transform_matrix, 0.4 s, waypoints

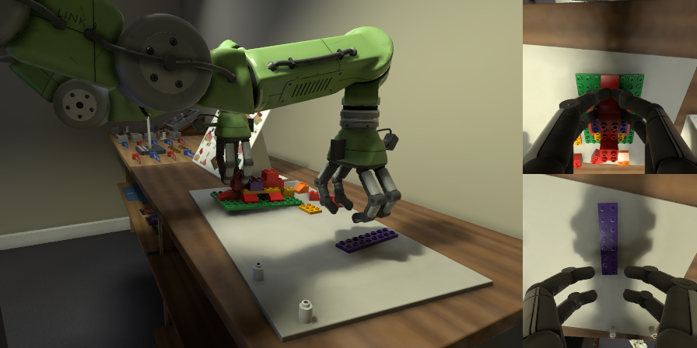R 525 -145 816, 0 0 -100, 18 -98 0, 36, tips 18 -26 131, 18 26 130, -18 26 131, -18 -26 131. L 407 144 829, 0 0 -100, -3 100 0, 0, tips 18 8 146, 18 -5 146, -18 -22 146, -18 22 147. Base. Camera 174 -596 1018, 37 90 -23, 93 -38 0
right matrix: 0.984 0.177 -0.002 0.525 0.177 -0.984 0.004 -0.145 -0.001 -0.004 -1.000 0.816; gripper: 0.036; thumb: 0.018 -0.026 0.131; index: 0.018 0.026 0.130; middle: -0.018 0.026 0.131; ring: -0.018 -0.026 0.131
left matrix: -1.000 -0.029 -0.004 0.407 -0.029 1.000 0.000 0.144 0.004 0.000 -1.000 0.829; gripper: 0.000; thumb: 0.018 0.008 0.146; index: 0.018 -0.005 0.146; middle: -0.018 -0.022 0.146; ring: -0.018 0.022 0.147
base: 0.000 0.000 0.000

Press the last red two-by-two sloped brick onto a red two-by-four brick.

right matrix: 0.984 0.177 -0.002 0.525 0.177 -0.984 0.004 -0.145 -0.001 -0.004 -1.000 0.815; thumb: 0.018 -0.027 0.131; index: 0.018 0.026 0.131
left matrix: -1.000 -0.028 -0.003 0.403 -0.028 1.000 0.000 0.145 0.003 0.000 -1.000 0.819; thumb: 0.018 0.005 0.145; index: 0.018 -0.002 0.144; middle: -0.018 -0.018 0.145; ring: -0.018 0.017 0.146
